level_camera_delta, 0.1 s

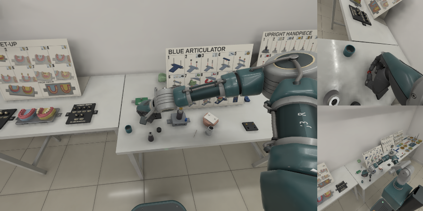R -64 515 357, 0 100 0, -78 0 63, 1, tips 18 34 106, 19 57 108, 6 44 68, -10 41 61, -22 40 55. Base. Head -6 49. Camera 521, 0 75 66, 100 0 0

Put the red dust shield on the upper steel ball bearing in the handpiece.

R503484500500499500499t500502500i501498499m500500500r500500500l500500500 B500500500
